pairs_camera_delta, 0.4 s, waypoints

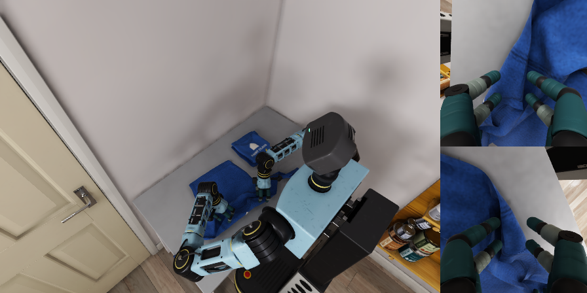R 215 256 1222, 3 86 50, 5 50 -86, 35, tips 19 -26 131, 19 26 131, -19 25 131, -19 -25 131. L 27 338 1155, 36 70 61, -85 -2 52, 35, tips 18 25 131, 19 -25 131, -19 -26 132, -19 26 131. Base. Camera 1146, -2 -65 -76

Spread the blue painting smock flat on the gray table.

R: position x=+1 y=+15 z=+12 rotation rx=+3.5 ry=-0.4 rz=+0.3 grip=+1 thumb thumb_x=+0 thumb_y=+0 thumb_z=+0 index index_x=+0 index_y=+0 index_z=+0 middle middle_x=+0 middle_y=+0 middle_z=+0 ring ring_x=+0 ring_y=+0 ring_z=+0 | L: position x=+3 y=+13 z=+13 rotation rx=+0.0 ry=-0.1 rz=+0.0 grip=+1 index index_x=+0 index_y=+0 index_z=+0 middle middle_x=+0 middle_y=+0 middle_z=+0 ring ring_x=+0 ring_y=-1 ring_z=+0 | base forward=+0 left=+0 turn_left=+0.0
